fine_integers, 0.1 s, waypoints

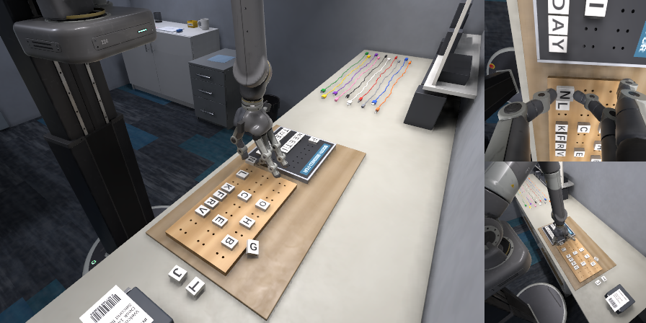R 463 149 857, 0 0 -100, 99 -16 0, 29, tips 0 -27 176, 30 105 172, 0 25 178, -30 109 170. Camera 755 -492 1373, -36 71 -60, 90 44 -2
46281,14883,85723,-23937,-20333,29,2900,0,-2744,17570,3034,10464,17237,0,2486,17767,-3034,10860,16992

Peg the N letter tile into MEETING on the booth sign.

47406,16891,86767,-24027,-20249,67,1449,0,-2103,17358,3034,10840,16958,0,1513,17451,-3034,10917,16972
